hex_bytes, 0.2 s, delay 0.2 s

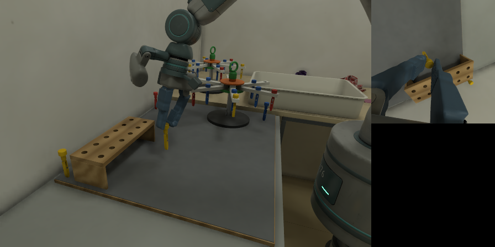R -55 266 585, -21 97 -15, -78 -26 -57, 17. Base. Camera 409, 1 41 91, 100 -3 0

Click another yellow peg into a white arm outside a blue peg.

75E5FA66C7E57CA8C3E66800800800
